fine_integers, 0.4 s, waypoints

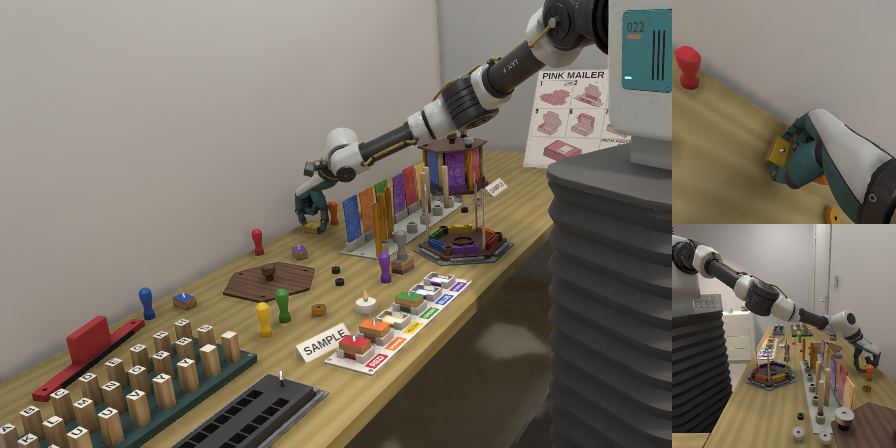R 274 -798 20, -1 0 -100, 43 -90 0, 26, tips 15 18 124, 15 74 125, 6 44 74, -10 41 66, -21 39 60. Base. Camera 871 681 546, -38 -87 -32, -90 43 -10
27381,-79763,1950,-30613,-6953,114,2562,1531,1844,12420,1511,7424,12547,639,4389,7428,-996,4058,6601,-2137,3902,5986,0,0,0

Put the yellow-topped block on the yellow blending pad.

27377,-79788,1885,-30612,-6952,112,849,1629,4001,11892,1749,5306,12020,641,4393,6902,-992,4054,6072,-2036,4007,5459,17,2,3
